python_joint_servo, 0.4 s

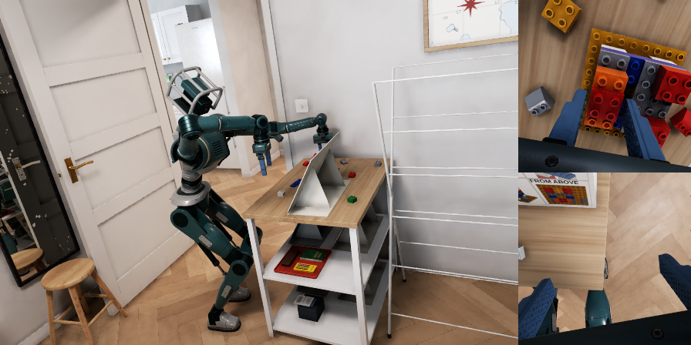R joints -36 132 43 111 -59 78 -135, 409 -255 997, 0 0 -100, 0 -100 0, 110. L joints 73 26 -48 40 -127 98 83, 626 346 842, 1 1 -100, -98 21 -1, 39. Torso joints 317. Base. Camera 784 -1794 1531, -24 91 -33, 97 20 -17
right.servo_j([-0.623, 2.298, 0.746, 1.942, -1.038, 1.357, -2.354])
right.gripper.move(0.110)
left.servo_j([1.266, 0.463, -0.842, 0.701, -2.213, 1.704, 1.452])
left.gripper.move(0.039)
torso.move(0.317)
base.move(0.000, 0.000, 0.000)

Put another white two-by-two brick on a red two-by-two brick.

left.servo_j([1.255, 0.464, -0.774, 0.779, -2.258, 1.778, 1.485])
